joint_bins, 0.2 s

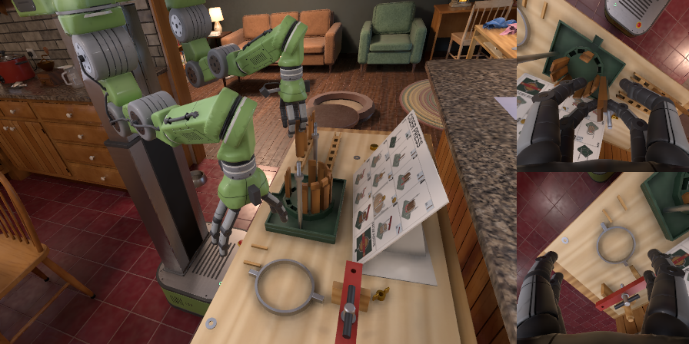R joints 24 0 91 19 125 142 47, 509 -391 232, 0 0 -100, 60 80 0, 126, tips 18 -74 147, 18 74 147, -18 74 147, -18 -74 147. L joints -26 4 93 17 63 -151 30, 502 -13 274, 0 -1 -100, -51 86 -1, 47, tips 18 31 147, 18 -32 147, -18 -12 147, -18 12 147. Torso joints 738. Base. Camera 716 -755 668, -35 74 -58, 93 35 -11

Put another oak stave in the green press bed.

128 128 127 128 128 128 128 255 128 128 128 128 128 128 128 128 128 128 128 128 128 128 126 129 127 129 127 94 128 128 128 128 128 128 128 128 128 128 128 128 128 128 128 128
